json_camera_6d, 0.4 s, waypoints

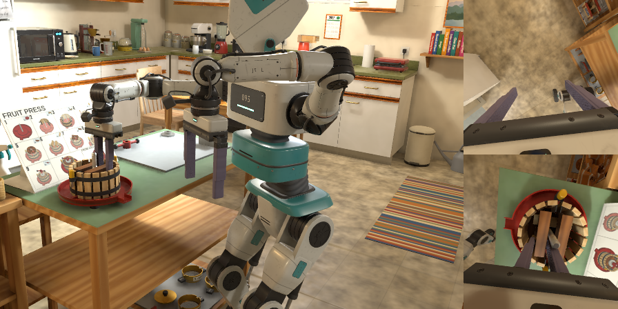R -435 46 1544, -5 95 30, -86 -19 47, 32. L -67 65 1054, -4 95 30, -52 -28 81, 128. Base. Camera 630, 4 -95 -30
{"right": {"position": [-0.435, 0.046, 1.544], "rotation": [-0.502, 0.234, -0.832, -0.863, -0.188, 0.468], "gripper": 0.032}, "left": {"position": [-0.067, 0.065, 1.054], "rotation": [-0.853, 0.125, -0.507, -0.521, -0.281, 0.806], "gripper": 0.128}, "base": [0.000, 0.000, 0.000]}

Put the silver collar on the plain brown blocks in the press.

{"right": {"position": [-0.431, -0.024, 1.524], "rotation": [-0.502, 0.235, -0.832, -0.863, -0.188, 0.468], "gripper": 0.032}, "left": {"position": [-0.067, 0.065, 1.054], "rotation": [-0.853, 0.125, -0.507, -0.521, -0.281, 0.806], "gripper": 0.128}, "base": [0.000, 0.000, 0.000]}
